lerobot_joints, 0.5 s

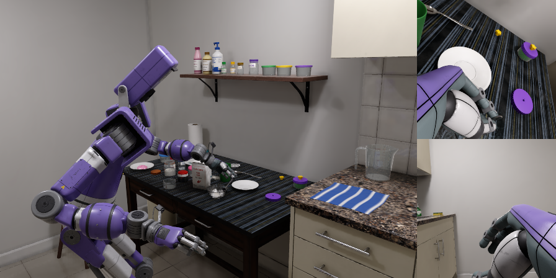R joints -28 23 32 129 -45 -29 128, 321 -489 151, 81 -13 -58, 24 -82 52, 35, tips 15 22 124, 24 72 125, 6 72 125, -10 40 66. L joints 42 53 -33 111 24 -49 132, 563 227 112, 54 -68 -49, -53 -73 42, 0, tips 15 -40 124, 24 -51 125, 5 -52 125, -10 -43 56. Torso joints 424. Base. Camera 249 -1396 710, 11 97 -23, 99 -12 -2
{"right_j1.pos": -28.0, "right_j2.pos": 23.2, "right_j3.pos": 32.2, "right_j4.pos": 128.6, "right_j5.pos": -45.3, "right_j6.pos": -28.9, "right_j7.pos": 127.6, "right_grip.pos": 37, "right_thumb_x.pos": 15.2, "right_thumb_y.pos": 21.5, "right_thumb_z.pos": 124.1, "right_index_x.pos": 23.8, "right_index_y.pos": 72.0, "right_index_z.pos": 125.4, "right_middle_x.pos": 6.1, "right_middle_y.pos": 72.0, "right_middle_z.pos": 125.4, "right_ring_x.pos": -10.0, "right_ring_y.pos": 40.3, "right_ring_z.pos": 66.0, "left_j1.pos": 42.5, "left_j2.pos": 53.3, "left_j3.pos": -33.0, "left_j4.pos": 110.5, "left_j5.pos": 24.2, "left_j6.pos": -49.1, "left_j7.pos": 131.8, "left_grip.pos": 0, "left_thumb_x.pos": 15.3, "left_thumb_y.pos": -40.3, "left_thumb_z.pos": 124.1, "left_index_x.pos": 23.9, "left_index_y.pos": -51.4, "left_index_z.pos": 125.3, "left_middle_x.pos": 5.3, "left_middle_y.pos": -52.2, "left_middle_z.pos": 124.5, "left_ring_x.pos": -9.8, "left_ring_y.pos": -43.0, "left_ring_z.pos": 55.7, "t1.pos": 424.2, "forward.pos": 0.0, "left.pos": 0.0, "turn_left.pos": 0.0}

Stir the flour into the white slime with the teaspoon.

{"right_j1.pos": -28.0, "right_j2.pos": 23.1, "right_j3.pos": 32.1, "right_j4.pos": 128.5, "right_j5.pos": -45.4, "right_j6.pos": -28.8, "right_j7.pos": 127.6, "right_grip.pos": 37, "right_thumb_x.pos": 15.4, "right_thumb_y.pos": 21.6, "right_thumb_z.pos": 124.1, "right_index_x.pos": 23.8, "right_index_y.pos": 72.0, "right_index_z.pos": 125.4, "right_middle_x.pos": 6.0, "right_middle_y.pos": 72.1, "right_middle_z.pos": 125.4, "right_ring_x.pos": -10.0, "right_ring_y.pos": 40.5, "right_ring_z.pos": 65.4, "left_j1.pos": 38.0, "left_j2.pos": 58.5, "left_j3.pos": -31.6, "left_j4.pos": 113.7, "left_j5.pos": 24.0, "left_j6.pos": -46.2, "left_j7.pos": 134.9, "left_grip.pos": 0, "left_thumb_x.pos": 18.8, "left_thumb_y.pos": -60.9, "left_thumb_z.pos": 115.3, "left_index_x.pos": 20.7, "left_index_y.pos": -40.2, "left_index_z.pos": 120.4, "left_middle_x.pos": 5.1, "left_middle_y.pos": -44.4, "left_middle_z.pos": 120.4, "left_ring_x.pos": -9.8, "left_ring_y.pos": -43.0, "left_ring_z.pos": 55.6, "t1.pos": 424.8, "forward.pos": 0.1, "left.pos": 0.1, "turn_left.pos": 0.0}
